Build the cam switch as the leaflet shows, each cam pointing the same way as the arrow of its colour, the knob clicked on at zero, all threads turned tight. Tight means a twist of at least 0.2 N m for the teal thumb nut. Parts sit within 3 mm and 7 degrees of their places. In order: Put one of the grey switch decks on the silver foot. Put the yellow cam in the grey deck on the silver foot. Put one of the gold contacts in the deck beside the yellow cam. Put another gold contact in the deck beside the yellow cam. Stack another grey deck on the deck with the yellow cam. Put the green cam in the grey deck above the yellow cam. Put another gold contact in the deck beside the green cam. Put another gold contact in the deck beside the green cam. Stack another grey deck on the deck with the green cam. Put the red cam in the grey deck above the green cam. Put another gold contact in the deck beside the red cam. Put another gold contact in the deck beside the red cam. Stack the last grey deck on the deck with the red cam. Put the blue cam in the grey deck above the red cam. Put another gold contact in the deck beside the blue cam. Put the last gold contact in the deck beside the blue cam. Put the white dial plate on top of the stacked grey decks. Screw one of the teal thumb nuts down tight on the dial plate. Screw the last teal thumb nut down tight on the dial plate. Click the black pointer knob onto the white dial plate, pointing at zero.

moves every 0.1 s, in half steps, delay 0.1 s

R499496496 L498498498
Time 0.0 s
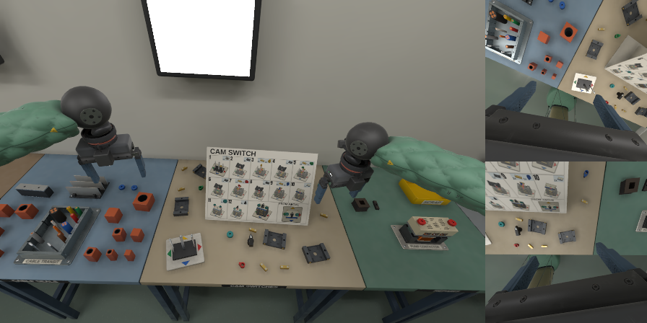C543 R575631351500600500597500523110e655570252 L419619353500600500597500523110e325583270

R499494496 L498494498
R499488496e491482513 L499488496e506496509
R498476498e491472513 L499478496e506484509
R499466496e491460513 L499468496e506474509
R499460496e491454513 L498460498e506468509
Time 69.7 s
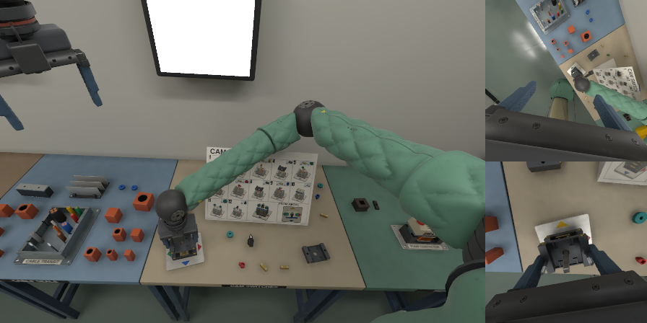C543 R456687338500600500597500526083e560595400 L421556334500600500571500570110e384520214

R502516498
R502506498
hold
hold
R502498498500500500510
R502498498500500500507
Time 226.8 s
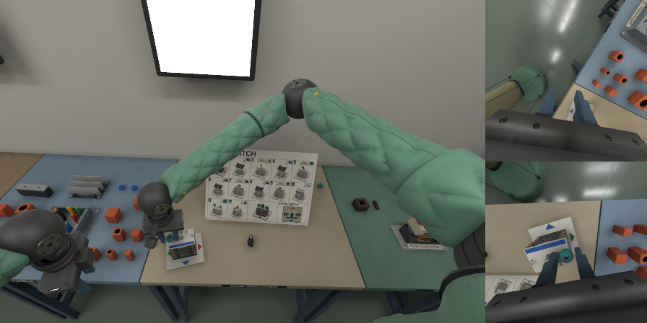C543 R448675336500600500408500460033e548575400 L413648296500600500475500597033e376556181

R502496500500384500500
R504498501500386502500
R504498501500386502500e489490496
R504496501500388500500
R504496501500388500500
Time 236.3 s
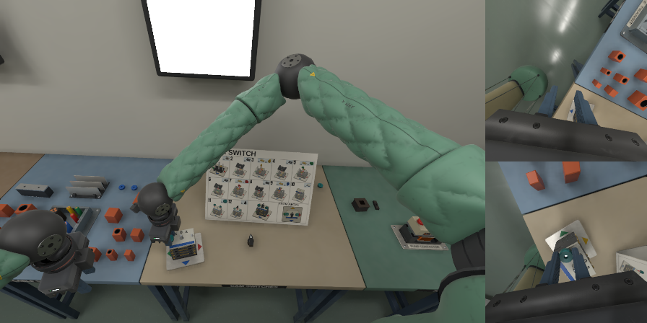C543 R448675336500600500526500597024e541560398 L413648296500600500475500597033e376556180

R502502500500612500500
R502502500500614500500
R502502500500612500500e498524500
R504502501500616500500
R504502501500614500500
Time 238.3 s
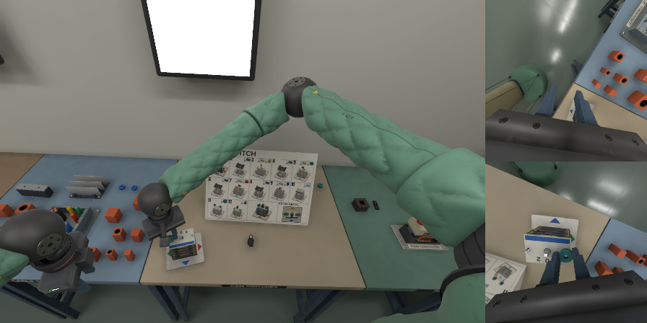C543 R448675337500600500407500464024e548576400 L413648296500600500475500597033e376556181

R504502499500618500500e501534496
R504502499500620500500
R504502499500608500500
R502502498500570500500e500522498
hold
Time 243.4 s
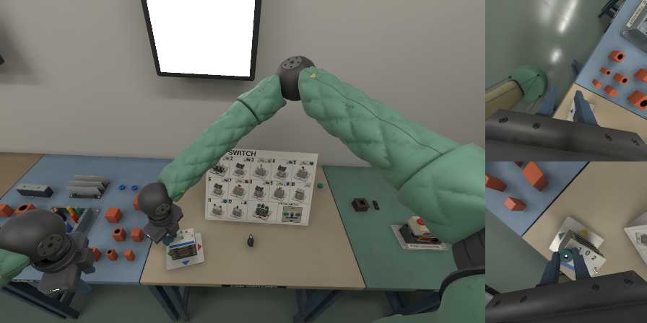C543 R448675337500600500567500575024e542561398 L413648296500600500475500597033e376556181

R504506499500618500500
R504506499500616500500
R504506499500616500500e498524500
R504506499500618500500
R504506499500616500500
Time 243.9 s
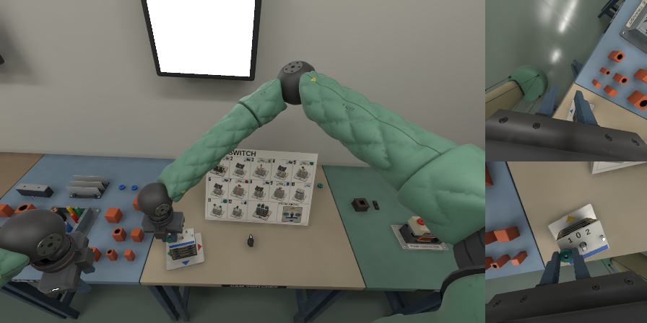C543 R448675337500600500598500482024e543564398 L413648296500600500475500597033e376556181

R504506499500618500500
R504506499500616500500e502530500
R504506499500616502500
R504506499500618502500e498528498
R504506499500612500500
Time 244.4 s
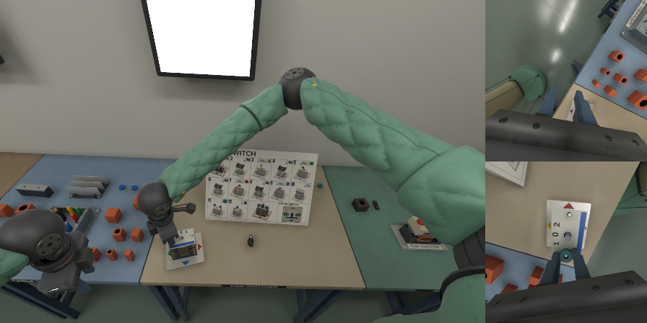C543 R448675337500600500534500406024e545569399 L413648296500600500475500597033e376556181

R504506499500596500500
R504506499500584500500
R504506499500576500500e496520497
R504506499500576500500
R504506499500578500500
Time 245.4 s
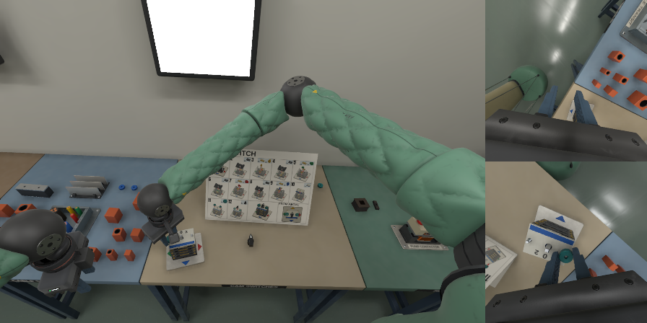C543 R448675337500600501436501423025e547574400 L413648296500600500475500597033e376556181

R504502499498504500506
hold
hold
hold
R504488501
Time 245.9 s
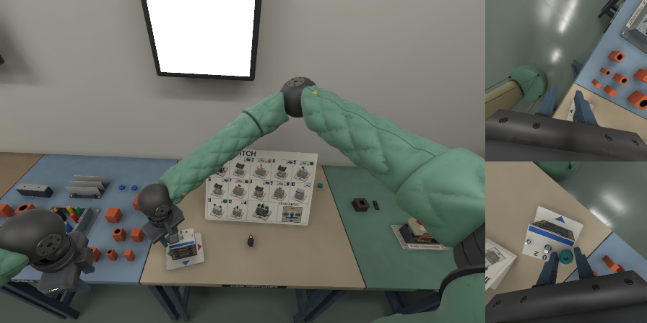C543 R448676336501600500435500424031e548575400 L413648296500600500475500597033e376556181

R502476500
R502454500
R506436499e500466502
R520438504500496502500
R539456510500492500500
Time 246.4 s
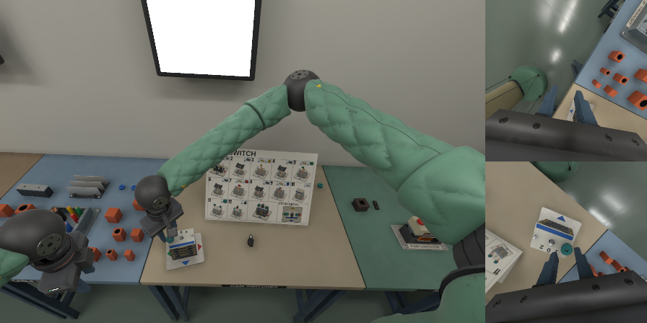C543 R449665337500600500436500423031e550568401 L413648296500600500475500597033e376556181

R570480518500486500500
R597498525500480500500
R618508532500476500500e600498528
R626512533500474500500e606500523
R628510534500474500500e614496521
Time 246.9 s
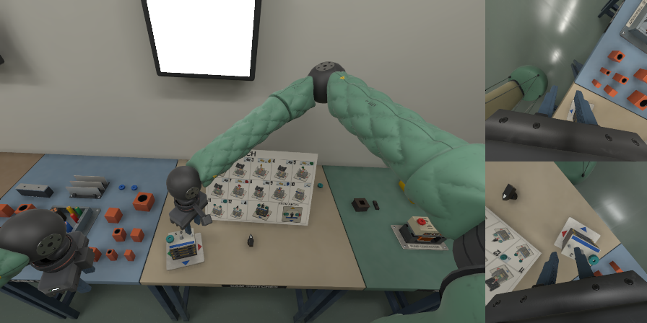C543 R474664343500600500451500413031e574565408 L413648296500600500475500597033e376555181

R628512532500474500500e619498515
R628510534500474498500
R626508533500474498500
R630512534500474498500e633498498
R630512534500474500500e635498488
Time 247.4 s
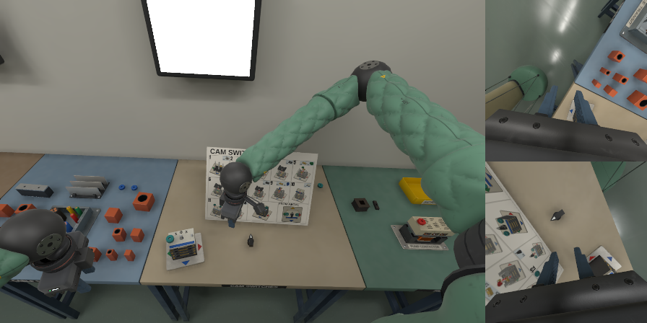C543 R506667352500600500472500404031e609564409 L413648296500600500475500597033e376556180

R628510534500474500500e638498481
R630510534500474500500e640500471
R628512532500474498500
R630512534500474498500
R624510531500474498500
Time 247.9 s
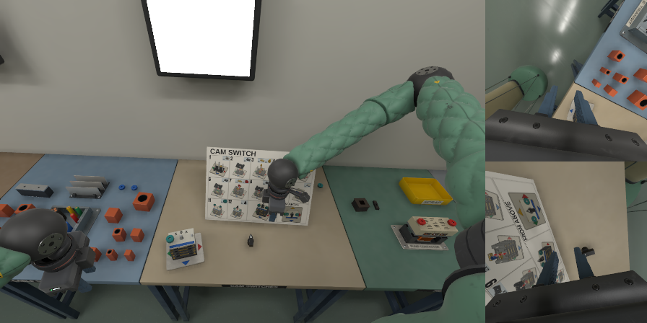C543 R540671361500600500496500400031e649565399 L413648296500600500475500597033e376556181

R626510533500474500503
R628510532500472500500
R626510531500472498500
R624510531500474498500
R624510533500474498500
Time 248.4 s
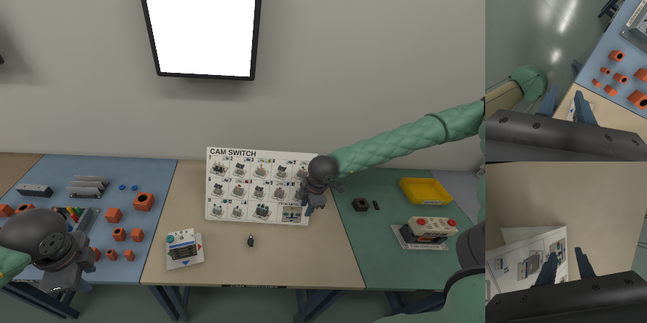C543 R573674370500600500520500402034e689569374 L414647296500600500475500597033e376556181

R624510535502472500500e606514384
R621510538502468500500e594518384
R603510547500456500500e564512413
R579512563500442498500e531496457
R544510578500428498500e497492505
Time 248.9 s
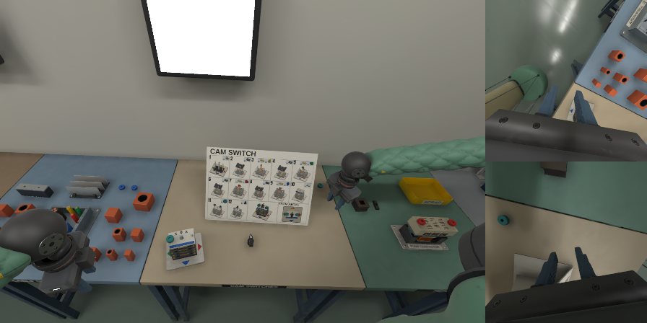C543 R601677382500600500553500415034e711572347 L414647296500600500475500597033e376556181

R517510589500416498503e477492536
R504510595500410500500e468492549
R500506592502410500500e464494550
R503506590502412500500e464494550
R503506586502414500500e462498549
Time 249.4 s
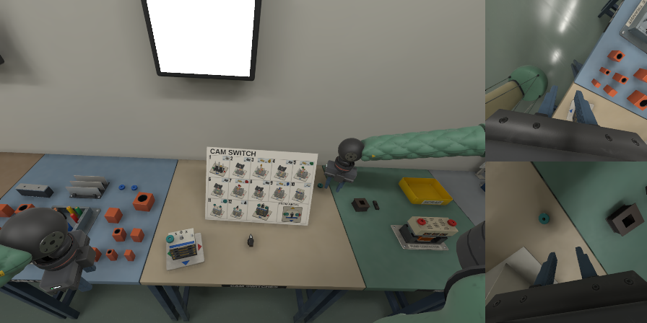C543 R604681406500600500597500477037e706570355 L413648297500600500475500597033e376556181

R500502573502426500500
R494496560502440500500
R492492539500460498500
R490492520500480498500
R490510508
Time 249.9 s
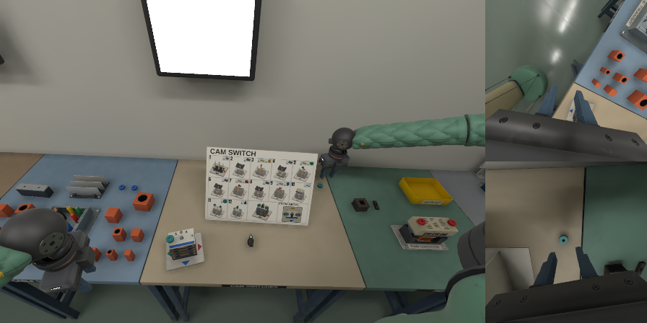C543 R603681421500600500597500522037e700569362 L413648296500600500475500597033e376556181

R494534499
R499544496
R501538496
R500520498
R501506496
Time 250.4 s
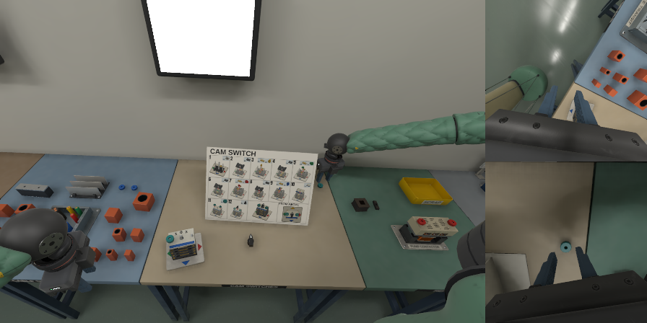C543 R602690421501600500597499523037e696569367 L413648296500600500475500597033e376556181

hold
hold
hold
hold
R498496498
R497496495
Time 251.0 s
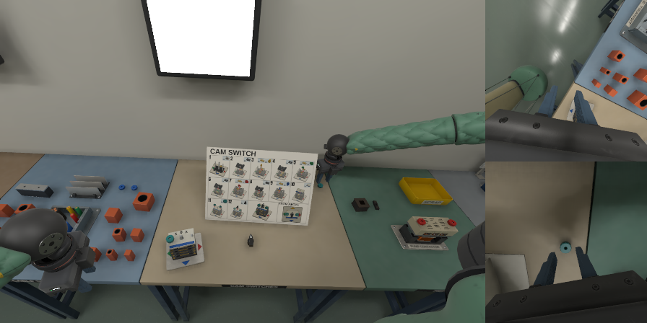C543 R602690421501600500597500523037e696569367 L413648296500600500475500597033e376556181

hold
R499496496
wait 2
R500504498
R500516498
R501528496
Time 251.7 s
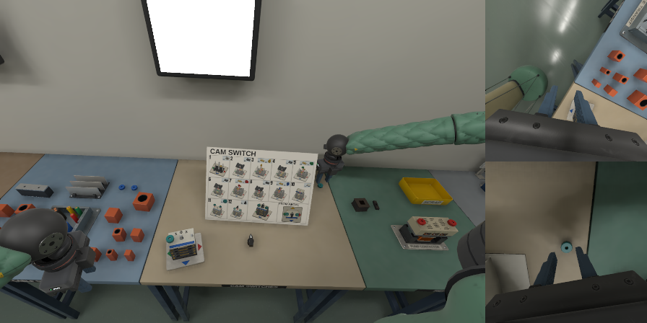C543 R602691421500600500597500523037e695569368 L413648296500600500475500597033e376556181

R501536496
R500530498
R500518498
hold
R501498496
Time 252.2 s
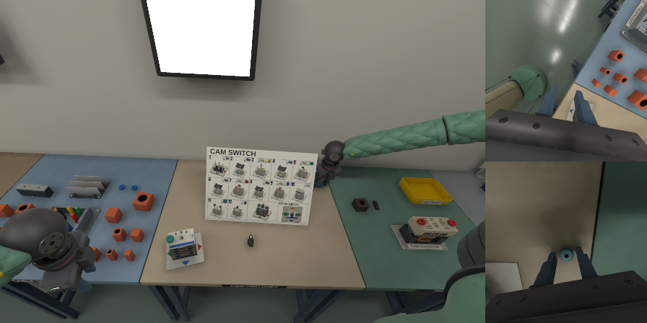C543 R602699421501600500597500523037e692569371 L413648296500600500475500597033e376556181

R501496496502498502482
hold
R498498498500500500500
hold
hold
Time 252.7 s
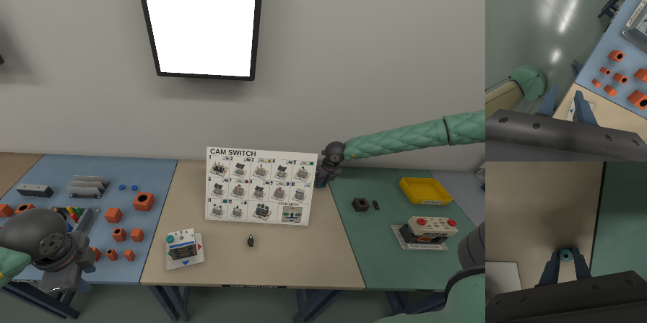C543 R602699421500600500597500523024e692569371 L413648296500600500475500597033e376556181

hold
hold
hold
R501484496
R499470494500498500500
R496460477500490500500
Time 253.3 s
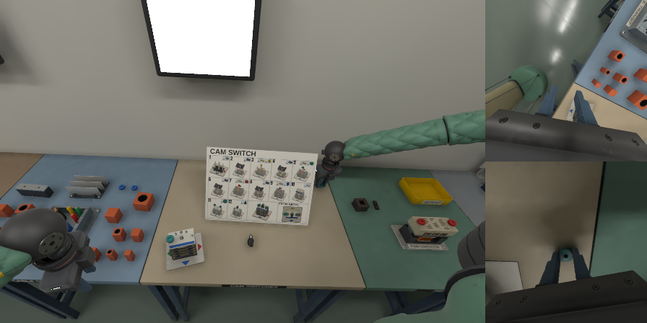C543 R602696420500600500597500524024e693569370 L413648296500600500475500597033e376556181

R491458455500482500500
R482456427500468500500
R476454404500456500500
R476452385500444500500
R477448381500434500500
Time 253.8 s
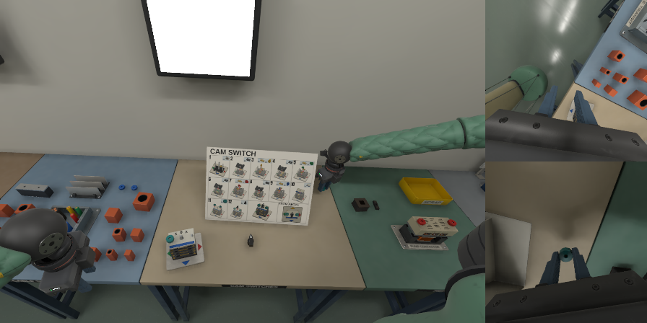C543 R597686401500600500585500553024e700568362 L413648296500600500475500597033e376556181

R479448388500422500500
R481454402498418500500e511500486
R461460417498426500500
R436468432500444500500
R407478445500462498500
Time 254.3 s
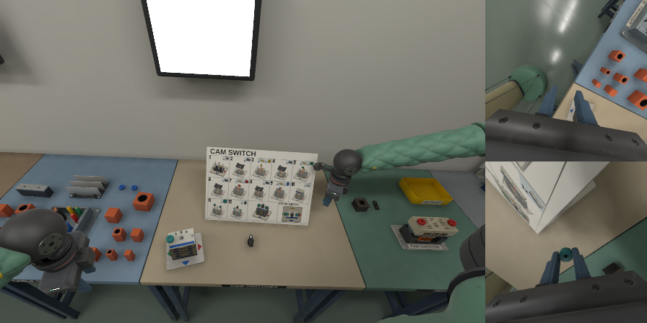C543 R587675377500600500536500593024e701567361 L414647296500600500475500597033e376556181

R383484454500476500500
R372488456498482500500
R372488458500486500500
R370486456500486500500e348512607
R374488457500488502500e347506594
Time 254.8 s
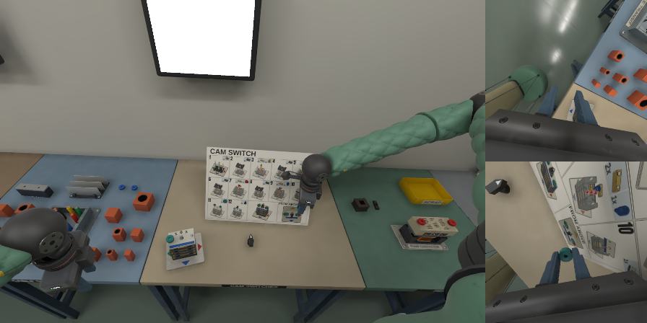C543 R556672367501600500519500598024e671571388 L413648297500600500475500597033e376556181

R370486458500486502500e336506586
R371488460500486500500e335510573
R371488460500488500500e335510561
R371490460500488502500e333506549
R371490460500486502500e334506536
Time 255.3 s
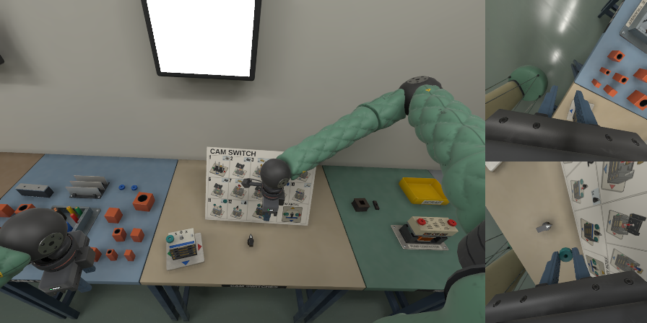C543 R522670357501600500507500600024e630572405 L413648296500600500475500597033e376556181

R372486458500486500500e332506526
R372486458500486500500e338504517
R375488461502486502500e348504507
R371488460502486502500e349506499
R375488461500488502500e357506490
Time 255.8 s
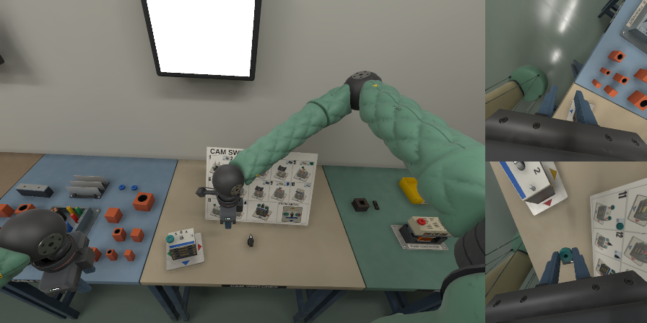C543 R488667347500600500495500600024e590572409 L413648296500600500475500597033e376556181

R387490465500488500500
R404492471500490500500
R433500479500494502500
R460510486500496502500
R487512495
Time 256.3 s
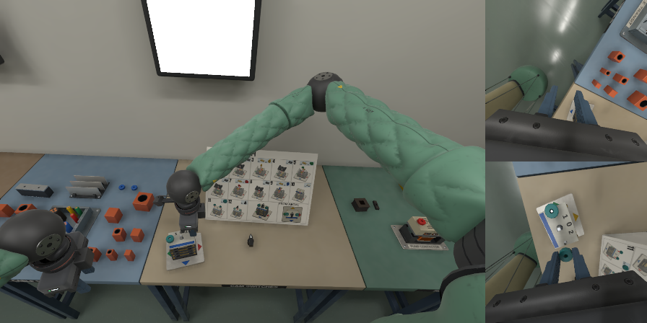C543 R465667341501600500487500599024e567574406 L413648296500600500475500597033e376555181

R500510500
hold
R504502501
hold
hold
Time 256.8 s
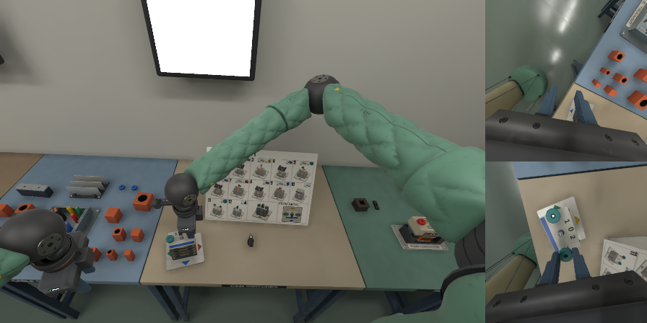C543 R465669340500600500487500599024e566575405 L413648296500600500475500597033e376556180

hold
hold
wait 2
R504498501
R506498501
R506498501
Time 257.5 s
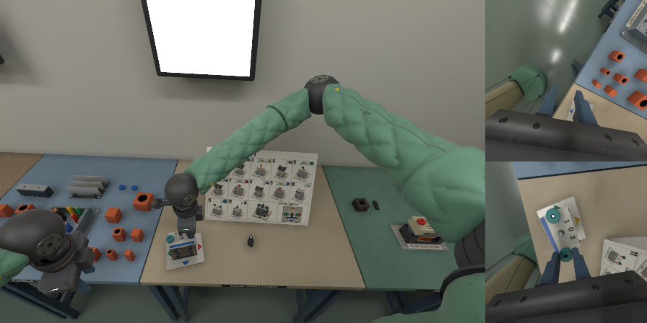C543 R465669341500600500487500599024e566575406 L413648296500600500475500597033e376555181

hold
hold
R504504501
R504512501
R504514501
R502514500
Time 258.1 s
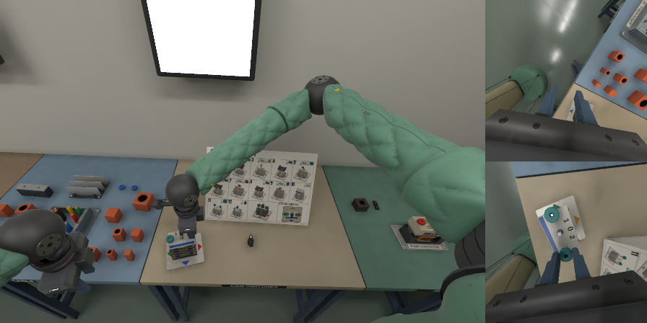C543 R465671341500600500487500599024e566576405 L413648296500600500475500597033e376556181

R502512500
R504512499
hold
hold
hold
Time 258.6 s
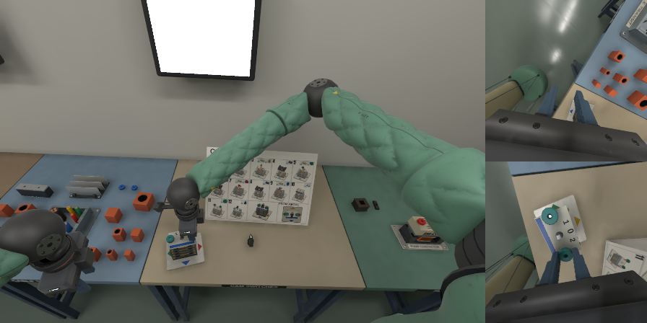C543 R465674341500600500487500599024e566578405 L413648296500600500475500597033e376555181

R504490499
R504482499
R502474498
R502468498
R502474498
hold
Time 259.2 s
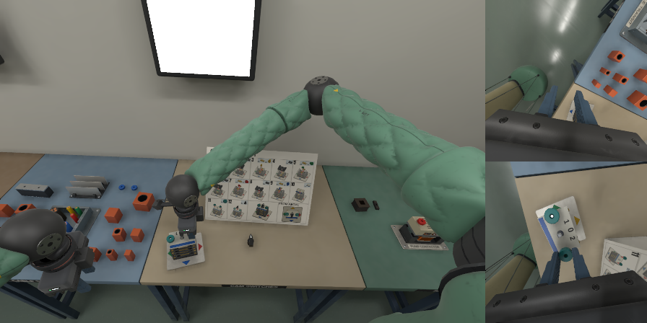C543 R466670341500600500487500599024e567575406 L413648296500600500475500597033e376555180

hold
R502498502
hold
hold
hold
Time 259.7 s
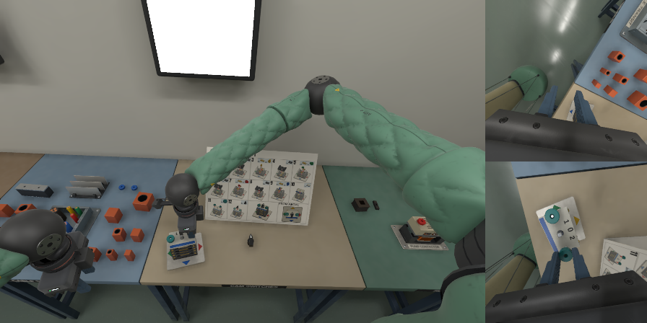C543 R465670341500600500487500599024e567576406 L413648296500600500475500597033e376556181

hold
hold
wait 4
R504502501499500504500
R504508501499500506500
R504512501499500506500
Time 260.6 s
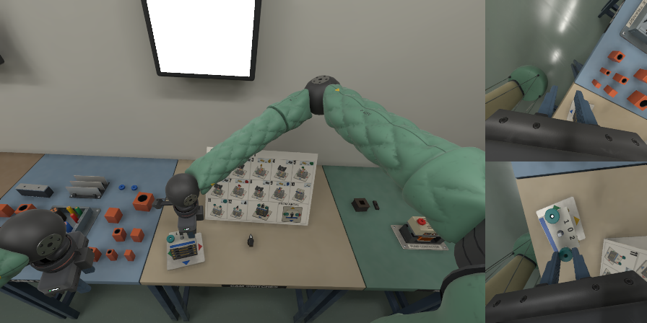C543 R465670341499600500487500599024e568576406 L413648296500600500475500597033e376556181

R504514499
R504514499
R502512498
R502506500
hold
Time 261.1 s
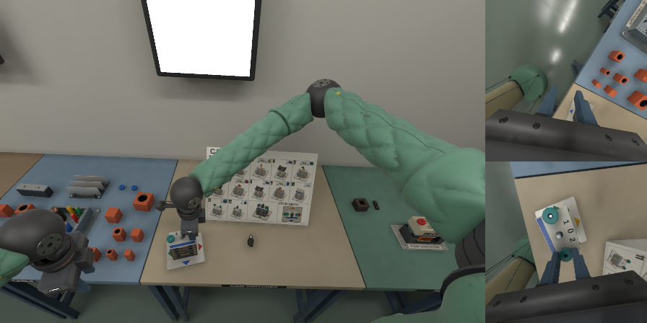C543 R466674341497600499487500599024e568579406 L413648296500600500475500597033e376556181

hold
Re482486497
Re474464497
Re468452496
Re465448493
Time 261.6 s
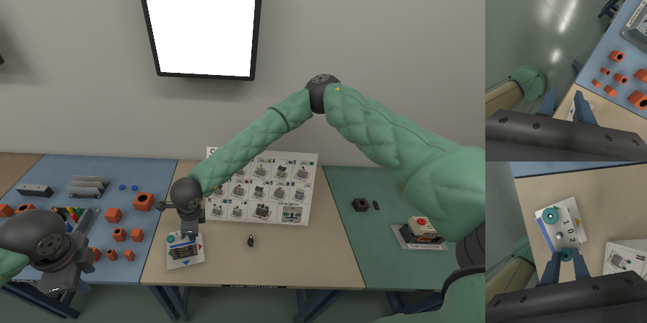C543 R466674341497600499487500599024e565572406 L413648296500600500475500597033e376556181

Re465444493
Re460444488
Re465452489
hold
hold
